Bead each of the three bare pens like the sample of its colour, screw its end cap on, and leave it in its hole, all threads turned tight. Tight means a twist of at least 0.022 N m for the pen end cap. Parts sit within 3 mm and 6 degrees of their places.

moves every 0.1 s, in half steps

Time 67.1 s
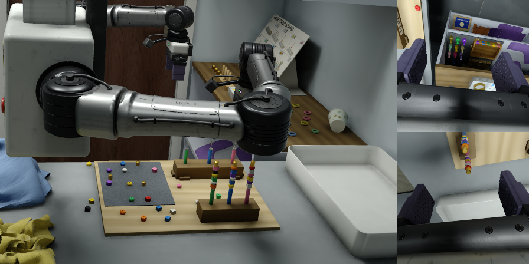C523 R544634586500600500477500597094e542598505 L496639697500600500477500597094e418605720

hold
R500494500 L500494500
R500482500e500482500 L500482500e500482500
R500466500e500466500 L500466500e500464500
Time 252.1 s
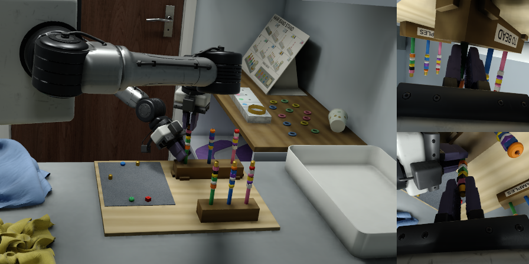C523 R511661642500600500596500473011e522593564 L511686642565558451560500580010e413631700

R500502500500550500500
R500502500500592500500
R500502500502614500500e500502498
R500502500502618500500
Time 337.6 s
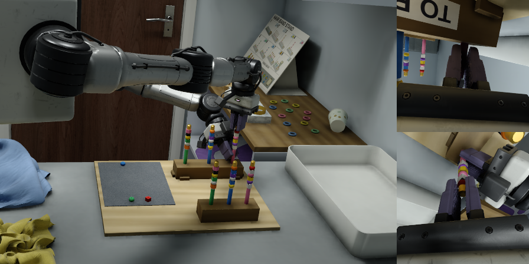C523 R547662650500600500421500562011e506599582 L547686651544559432584500555010e449636678

R500500500500618500500
R500500500500618500500
R500500500502618500500
R500500500502618499500e500498500
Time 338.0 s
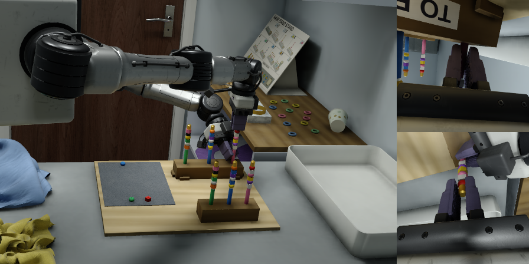C523 R547662650500600500498500600011e506599582 L547686651544559432584500555010e448636679

R500500500500616500500e495496503
R500500500500618500500
R500502500500618500500
R500500500500618500500
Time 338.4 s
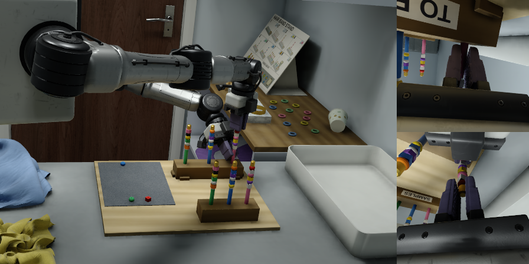C523 R547662650500600500575500566011e506598582 L547686651544559432584500555010e448636679

R500500500500610500510
R500500500500568500508
R500500500500524500500
hold
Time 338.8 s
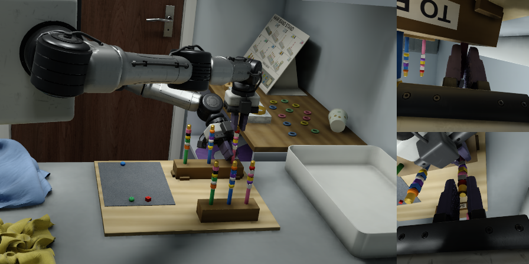C523 R547662650500600500598501520014e505599583 L547686651544559432584500555010e449636679

R500500502500492500500
R500500500500452500500
R500500500500408500500
R500500498500386500500
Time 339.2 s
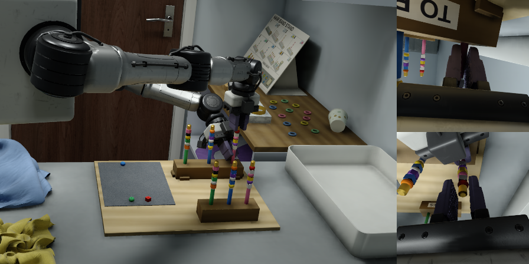C523 R547662651500600500591500542019e505599583 L547686651544559432584500555010e449636678

R498500500500382500500
R500500500500382500500e503494497
R502500500500382500500
R502498500500382500500
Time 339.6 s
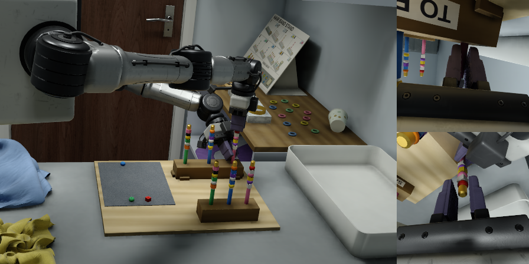C523 R547662650500600500526500597019e506598583 L547686651544559432584500555010e448636679

R500500500500382500500
R500500500500384500500
R500500500500384500500
R500500500500382500500
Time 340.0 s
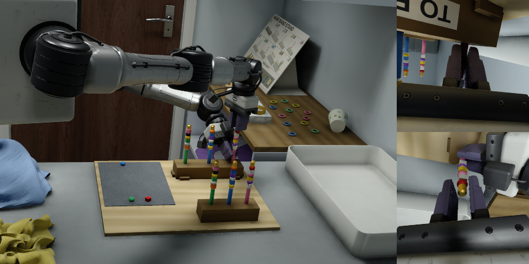C523 R547662651500600500443500582019e506599582 L547686651544559432584500555010e448636679

R500502498498382500500
R498502500498382500500e498494501
R498500500500382500500
R502498500500382500500
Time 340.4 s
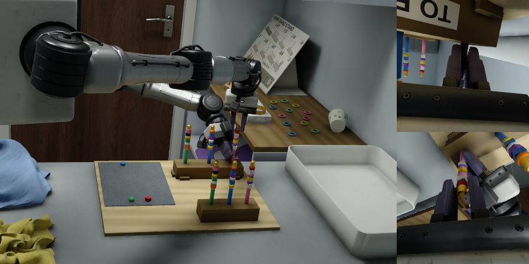C523 R547662651500600500400500498019e506598582 L547686651544559432584500555010e448636679

R502500500500384500500
R498500501500382500500
R500500498500382500500
R500500498500382500500
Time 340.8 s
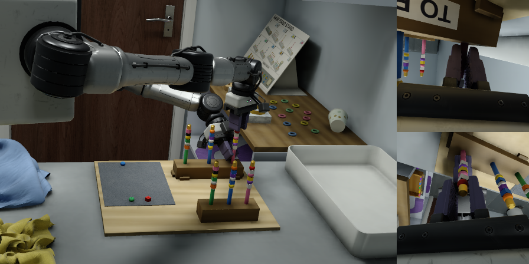C523 R547662650500600500437500422019e506599582 L547686651544559432584500555010e448636679

R500500500500382500500
R500500502500382500500e493496504
R500500502500382500500
R500500500500382498500
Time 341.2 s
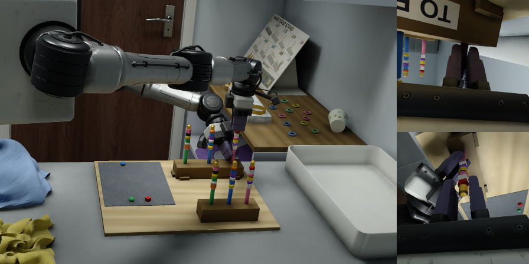C523 R547662651500600500520500402019e505599583 L547686651544559432584500555010e449636679

R500502498500392498488
R502500499500432500500
R500500502500474500500
hold
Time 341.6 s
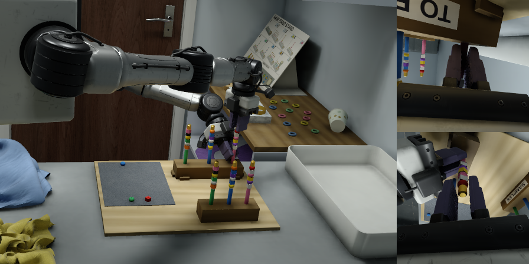C523 R547662651500600500566500425017e506599582 L547686651544559432584500555010e448636679

hold
hold
hold
hold
R500500500500548500500
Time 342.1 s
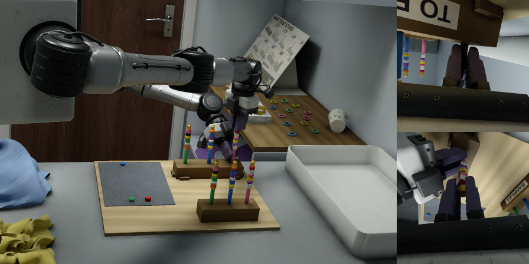C523 R547662650500600500566500425011e506599582 L547686651544559432584500555010e449636679

R500500500500598500500
R500500500500616500500
R500500500500616500500e495494503
R500500500500618500500
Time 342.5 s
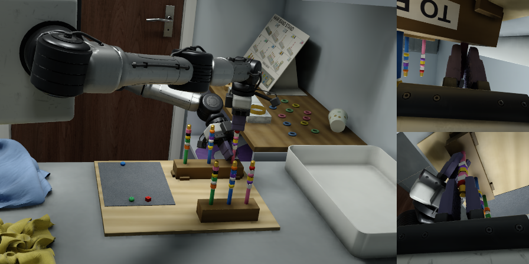C523 R547662650500600500494500400011e506599582 L547686651544559432584500555010e449636678

R500500500502618500500
R500500500502618500500
R500500500500618500500
R500500502500618500500
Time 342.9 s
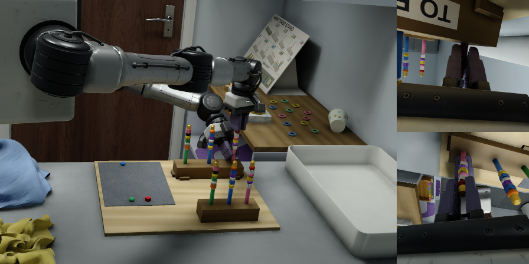C523 R547662650500600500414500450011e506599582 L547686651544559432584500555010e449636678

R500500502502618500500
R500500500502618500500
R500500500500618500500e500494500
R500500500500616500500
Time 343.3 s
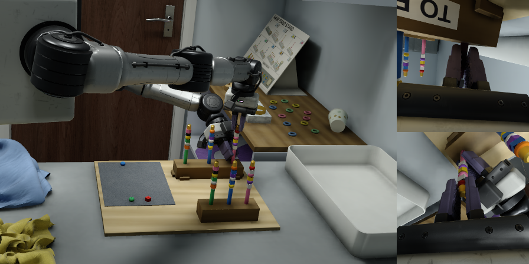C523 R547662650500600500406500534011e506599582 L547686651544559432584500555010e449636678

R500500500500616500500
R500500500502618500500
R500500500502618500500
R502500500500618500500
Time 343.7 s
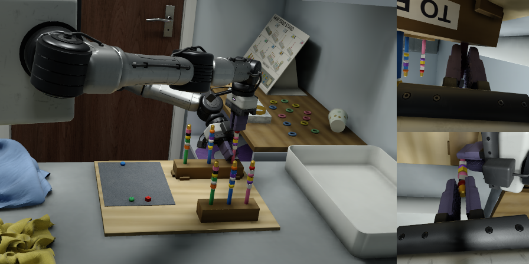C523 R547662650500600500465500594011e506599582 L547686651544559432584500555010e448636679

R500500500500618500500
R500500502500618500500e498494500
R502500499500616500500
R500500500500618500500
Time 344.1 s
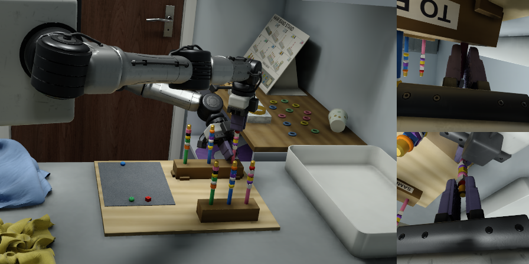C523 R547662650500600500540501592011e505599583 L547686651544559432584501555010e448636679

R500500500500618498500
R500500500500616498500
R500500500502610500510e500496500
R500500500502570500508
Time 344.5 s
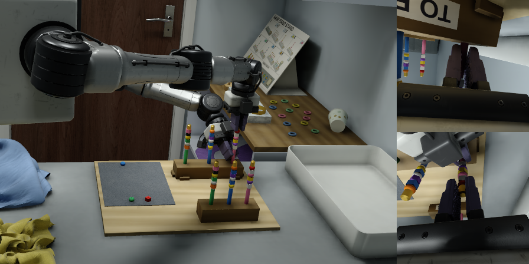C523 R547662650500600500595500531011e506598582 L547686651544559432584500555010e448636679

R500500500500526500500
hold
hold
hold
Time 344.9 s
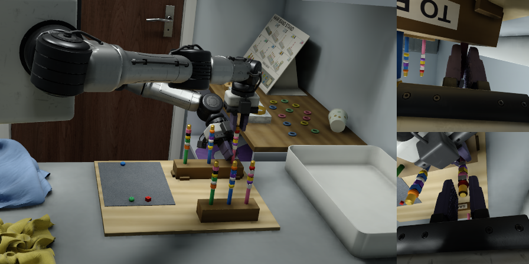C523 R547662650500600500598500519019e505598583 L547686651544559432584500555010e449636678

R500500500500492500500
R500500500500450500500
R500500500500408500500
R500500500500388500500
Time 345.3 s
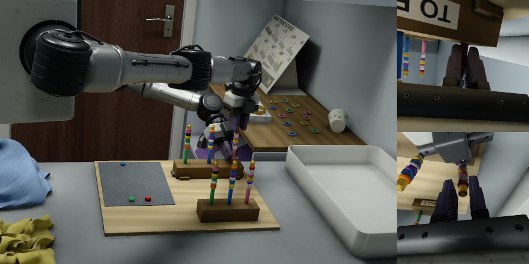C523 R547662650500600500580500560019e505598583 L547686651544559432584500555010e449636678

R500500500500382500500
R500500500500382500500
R500500500500382500500
R500500500500382500500
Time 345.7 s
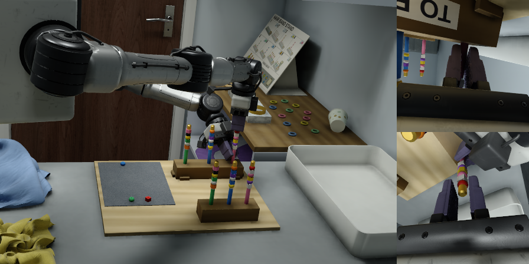C523 R547662650500600500505500600019e505599582 L547686651544559432584500555010e449636678

R500500500500382500500
R500500500500382500500
R500500500500382500500e502494500
R500500500500382498500
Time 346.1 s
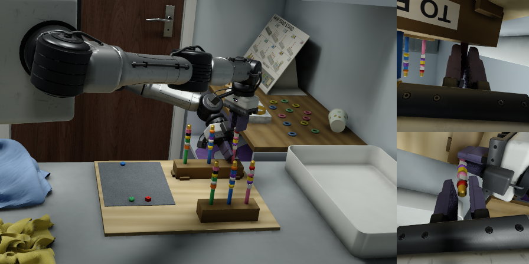C523 R547662651500600500426500567019e505599582 L547686651544559432584500555010e449636678

R502500500500382498500
R500500498498384500500
R498500500498384500500
R500500500500382500500
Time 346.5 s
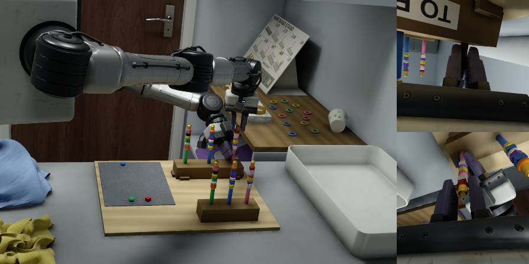C523 R547662650500600500401500487019e506599582 L547686651544559432584500555010e448636679

R500500500500382500500
R500500500500382500500
R500500500500382500500e497496505
R500502500498382500500
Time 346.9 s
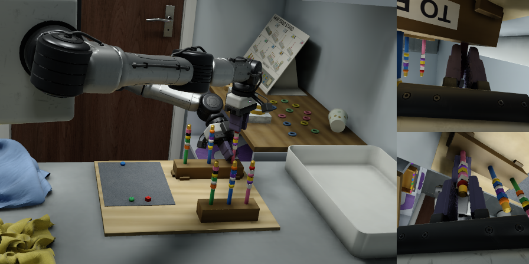C523 R548662650500600500446500416019e506599582 L547686651544559432584500555010e449636678

R500500502500384498500
R500500500500384500500
R502500499500382500500
R498500501500382500500
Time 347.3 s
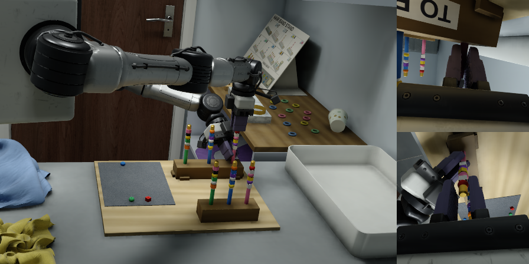C523 R548662650500600500519500402019e505599582 L547686651544559432584500555010e449636678

R500500500500390500488
R502500499500430500500
R500500500500474500500
hold
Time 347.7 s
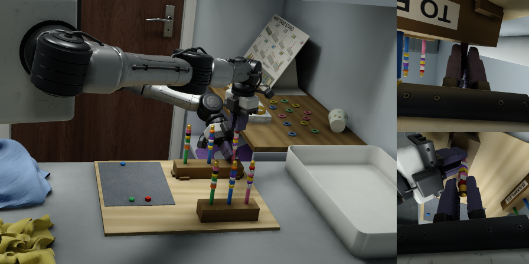C523 R547662650500600500566500425011e506600582 L547686651544559432584500555010e449636678

R500500500
hold
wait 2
R500500500500548500500
R500500500500598500500e501494502
